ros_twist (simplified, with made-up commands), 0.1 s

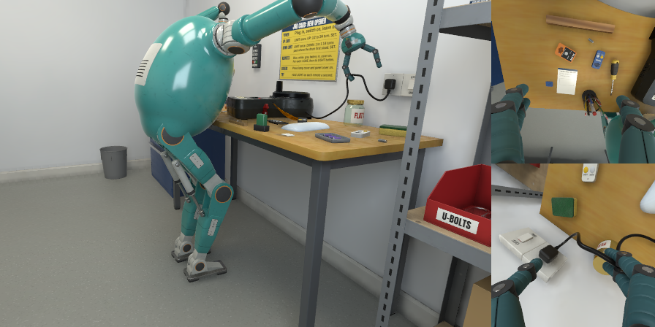R 520 -486 979, 35 -33 -88, -45 76 -46, 92, tips 0 -55 145, 12 54 147, -12 53 147. L 340 406 1082, 0 1 -100, 0 -100 -1, 126, tips 0 75 145, 12 -74 147, -12 -74 147. Base. Camera -532 -1382 936, 49 83 -26, 87 -50 3

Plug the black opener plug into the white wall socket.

right_twist: {linear: {x: 0.000, y: 0.000, z: 0.000}, angular: {x: 0.00, y: 0.00, z: 0.00}}
right_gripper: {position: 0.093}
right_thumb: {thumb_x: 0.000, thumb_y: 0.000, thumb_z: 0.000}
right_index: {index_x: 0.000, index_y: 0.000, index_z: 0.000}
right_middle: {middle_x: 0.000, middle_y: 0.000, middle_z: 0.000}
left_twist: {linear: {x: 0.000, y: 0.000, z: 0.000}, angular: {x: 0.00, y: 0.00, z: 0.00}}
left_gripper: {position: 0.126}
left_thumb: {thumb_x: 0.000, thumb_y: 0.000, thumb_z: 0.000}
left_index: {index_x: 0.000, index_y: 0.000, index_z: 0.000}
left_middle: {middle_x: 0.000, middle_y: 0.000, middle_z: 0.000}
cmd_vel: {linear: {x: 0.000, y: 0.000}, angular: {z: 0.00}}
